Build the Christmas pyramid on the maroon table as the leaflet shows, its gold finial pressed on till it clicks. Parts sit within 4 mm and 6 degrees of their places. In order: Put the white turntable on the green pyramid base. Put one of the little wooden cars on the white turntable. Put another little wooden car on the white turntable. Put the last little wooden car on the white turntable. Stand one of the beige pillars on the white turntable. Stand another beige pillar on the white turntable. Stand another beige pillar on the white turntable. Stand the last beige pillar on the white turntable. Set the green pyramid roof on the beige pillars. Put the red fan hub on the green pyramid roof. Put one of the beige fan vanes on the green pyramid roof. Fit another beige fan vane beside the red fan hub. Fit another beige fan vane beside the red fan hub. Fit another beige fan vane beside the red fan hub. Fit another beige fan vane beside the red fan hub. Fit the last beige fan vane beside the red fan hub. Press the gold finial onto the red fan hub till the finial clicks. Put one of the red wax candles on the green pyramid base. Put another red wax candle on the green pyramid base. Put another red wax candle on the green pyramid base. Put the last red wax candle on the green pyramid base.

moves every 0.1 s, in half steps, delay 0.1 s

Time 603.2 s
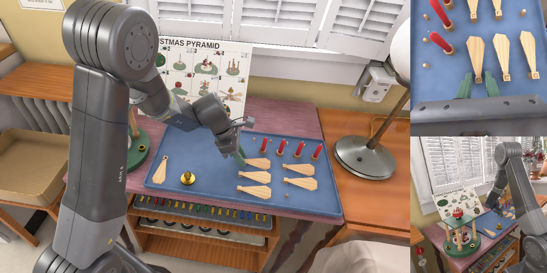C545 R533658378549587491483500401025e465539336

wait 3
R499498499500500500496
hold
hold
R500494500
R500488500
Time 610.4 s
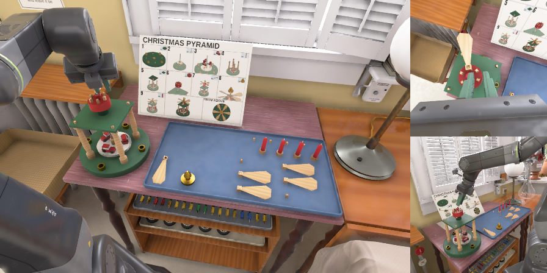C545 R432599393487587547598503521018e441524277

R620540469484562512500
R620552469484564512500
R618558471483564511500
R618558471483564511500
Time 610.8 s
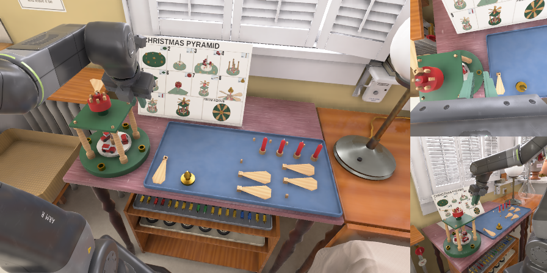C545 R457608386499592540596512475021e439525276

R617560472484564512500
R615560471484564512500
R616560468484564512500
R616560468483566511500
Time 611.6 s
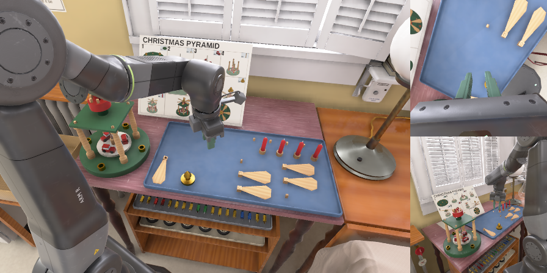C545 R506633373506599513532511406026e448526304

R604564468484560509500
R596566470486556508500
R570564478491542505500
R536556488497522503500
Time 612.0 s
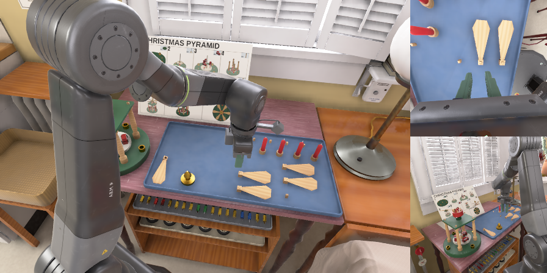C545 R527647366501600501489501401026e465532319

R510538496
R501516499499502499500
R499502499
hold
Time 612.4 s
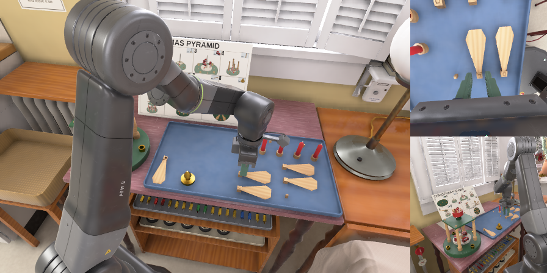C545 R530654365500600500483500401026e472536324

hold
hold
hold
R497498500
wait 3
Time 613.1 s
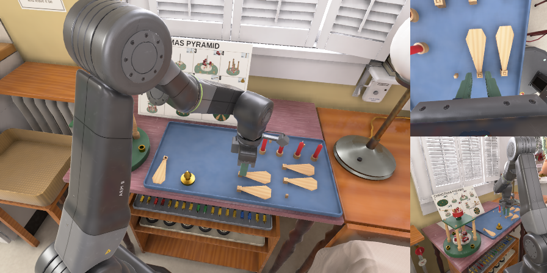C545 R530653365500600500483500401026e472536324

R499506496
R497514494500498500500
R496526496
R499530499
R499520499
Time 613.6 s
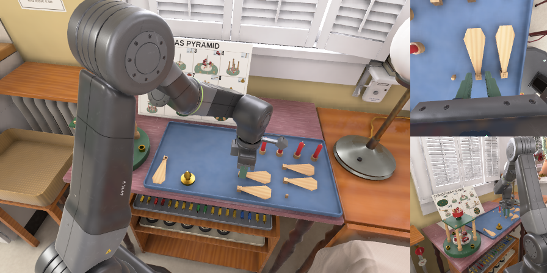C545 R530657365500600500484500401026e473537325

R499508499
hold
R499498499501500501483
hold
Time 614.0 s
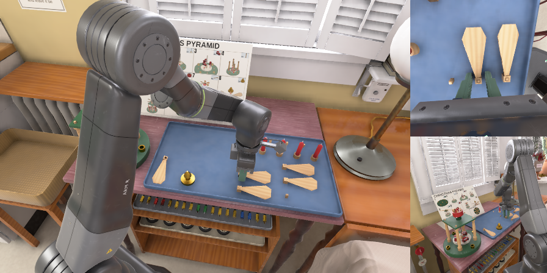C545 R530660365500600500484500401026e474538327

hold
hold
hold
hold
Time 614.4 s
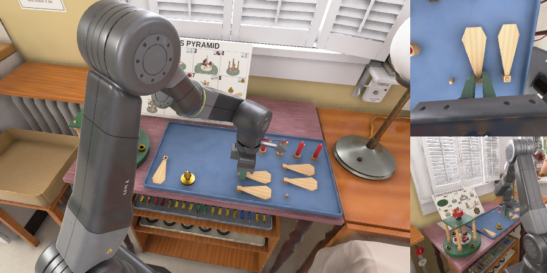C545 R530660365499600501484500401013e474538327

R499494499
R499488499
R499484499
R499482499
R499480499
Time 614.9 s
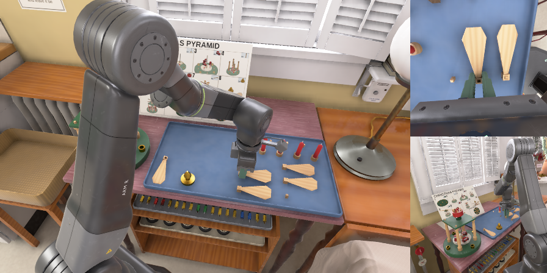C545 R530658365499600501484500401013e473537326

R499480499
hold
hold
R499498499
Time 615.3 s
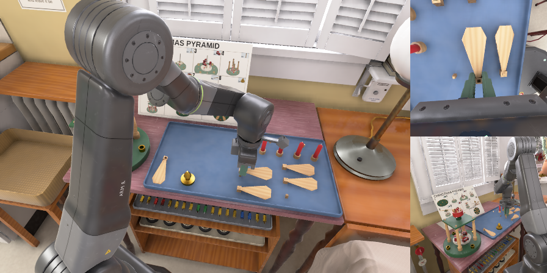C545 R530654365499600501484500401013e472536324

hold
R497494500500498500500
R489476503500490500500
R476456506500476500500
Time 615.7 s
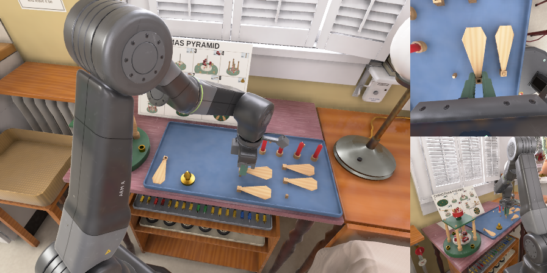C545 R529654365499600500485500401013e472536324

R456444511503454500500
R439442517504436502500
R430446519504426502500
R427450519503424503500
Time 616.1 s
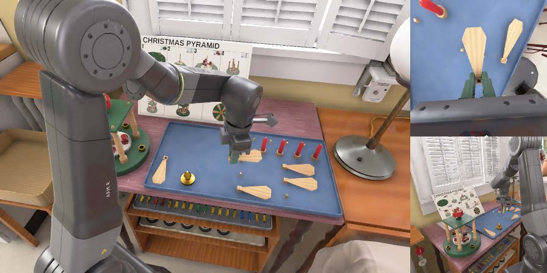C545 R521643367499600502516502401013e463531318

R427452519503424503500
R427454519504424502500
R429454518506424503500
R429454518506424503500
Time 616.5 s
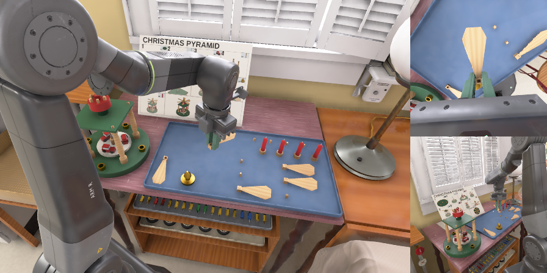C545 R506633372497600503567504426013e453528311

R429454518504424502500
R426454518504424502500
R427452516504424502500
R429454518506422503500
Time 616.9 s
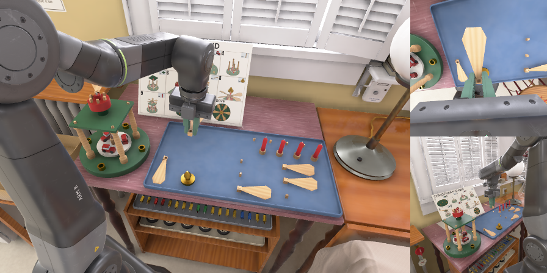C545 R490623376494600503596507474013e446526304

R429454518506422503500
R429454518504424502500
R429454515504424502500
R429454515506424503500
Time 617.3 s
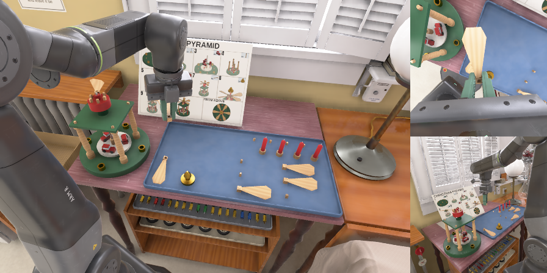C545 R473612380491600502592508538013e442525299

R429454515506424503500
R429456515504424502500
R429458515504424502500
R430460514504424502500
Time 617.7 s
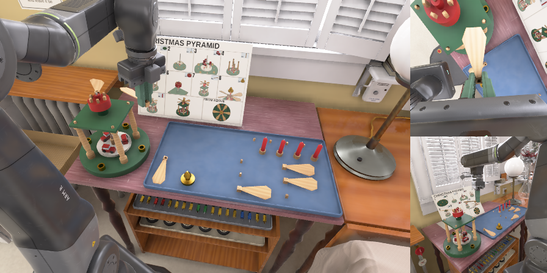C545 R459603383489599500562507578013e440524297

R430466511504426502500
R432472509504426502500
R432480507503424500500
R432486507501424499500
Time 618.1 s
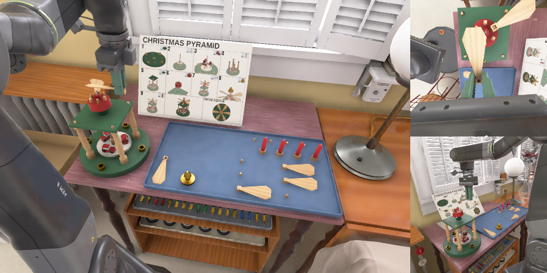C545 R442595386490599496503504600013e438524297

R432492504500424497500
R432498504500424497500
R433506502500426497500
R439514503500430497500
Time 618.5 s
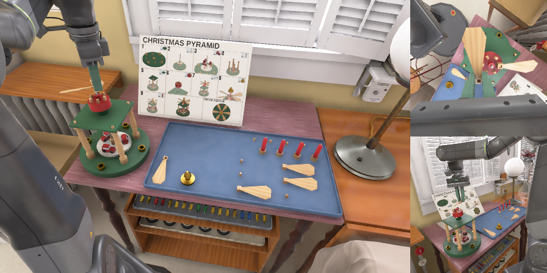C545 R427594387496600492448505585013e436525300

R459526503501452499500
R480534499500476500500
R496524498
hold
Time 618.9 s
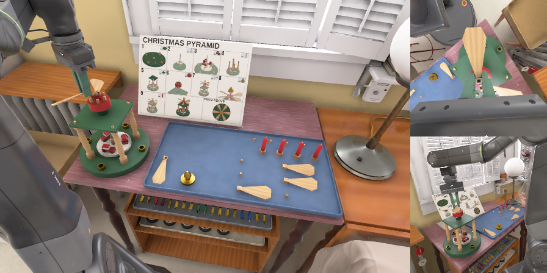C545 R419600388500600491425506566013e434525302

R501500499
hold
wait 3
R504498499
hold
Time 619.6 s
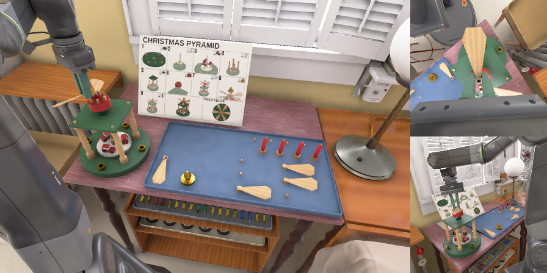C545 R419600388500600492425506566013e434525303

R501500499
hold
hold
R500502500
R500506500501498499500
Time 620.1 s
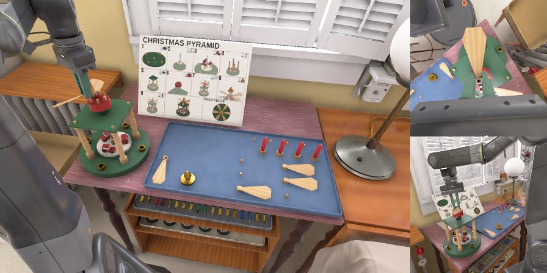C545 R419600388500600492425506566013e434525303

R500508500503496497500
R500510500
R501510499
R501510499
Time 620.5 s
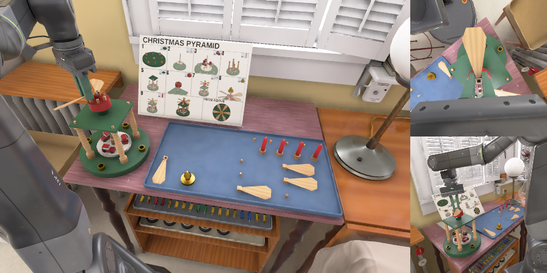C545 R419603388501600493424506565013e433525303

R501510499
R501510499
R501510499
R500506497
